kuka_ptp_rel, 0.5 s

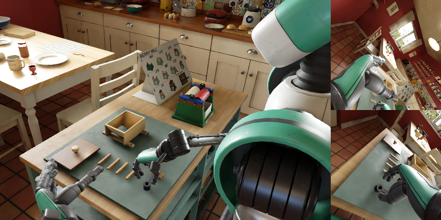R joints 22 17 -57 112 -7 -89 59, 397 11 65, 0 -1 -100, 100 -1 0, 42, tips 15 18 125, 24 75 126, 7 75 125, -10 40 66, -21 39 59. L joints -2 0 42 125 86 -77 39, 410 279 322, 31 -95 8, -95 -30 12, 96, tips 15 12 123, 21 -106 124, 4 -106 125, -13 -107 122, -28 -104 102. Torso joints 316. Base. Camera 40 541 738, 42 -74 -52, -85 -52 5

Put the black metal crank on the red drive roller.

R: PTP_REL {A1 -0.65, A2 0.32, A3 -0.18, A4 -1.84, A5 -0.47, A6 2.40, A7 0.51}
R: GRIP(42.1)
